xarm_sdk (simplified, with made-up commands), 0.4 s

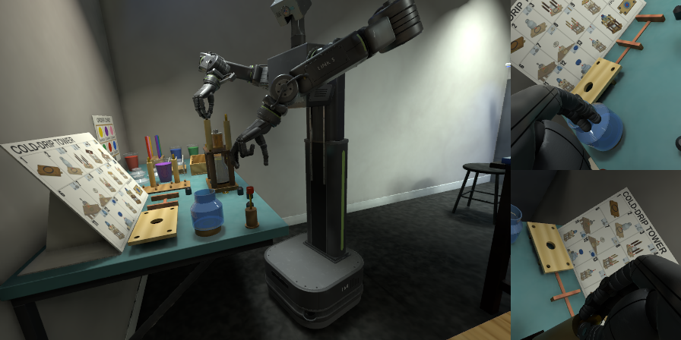R 498 -15 1040, 1 0 -100, 94 34 1, 2, tips 13 31 103, 20 44 104, 6 47 105, -8 34 54, -18 33 48. L 503 300 905, 0 0 -100, -87 50 0, 65, tips 13 0 105, 20 -78 105, 5 -78 105, -8 -34 55, -18 -33 50. Base. Camera 803 832 1032, -49 -84 -24, -85 52 -7
right.set_servo_cartesian([498.2, -15.3, 1039.8, 179.6, 0.0, 109.9])
right.set_gripper_position(21)
right.move_thumb(13.3, 31.1, 103.3)
right.move_index(19.5, 44.4, 104.4)
right.move_middle(5.7, 47.1, 105.1)
right.move_ring(-8.0, 33.8, 53.7)
right.move_little(-17.8, 32.7, 48.2)
left.set_servo_cartesian([502.7, 299.9, 904.8, 179.9, -0.2, -119.9])
left.set_gripper_position(688)
left.move_thumb(12.6, -0.3, 104.8)
left.move_index(19.8, -77.9, 105.5)
left.move_middle(5.3, -78.2, 105.4)
left.move_ring(-8.1, -33.7, 55.4)
left.move_little(-17.9, -33.0, 49.8)
base.move(0.0, 0.0, 0.0)

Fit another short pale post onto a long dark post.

right.set_servo_cartesian([497.0, -18.8, 1021.2, 179.8, 0.0, 109.7])
right.set_gripper_position(0)
right.move_thumb(14.2, 41.7, 100.2)
right.move_index(18.4, 41.2, 103.5)
right.move_middle(4.7, 41.3, 102.9)
right.move_ring(-8.0, 33.8, 50.9)
right.move_little(-17.0, 33.0, 45.6)
left.set_servo_cartesian([502.6, 299.9, 904.9, 179.9, -0.2, -119.9])
left.set_gripper_position(689)
left.move_index(19.8, -78.1, 105.5)
left.move_middle(5.2, -77.8, 105.4)
left.move_ring(-8.1, -33.8, 55.5)
left.move_little(-17.4, -33.1, 49.1)
base.move(-0.2, 0.0, 0.0)
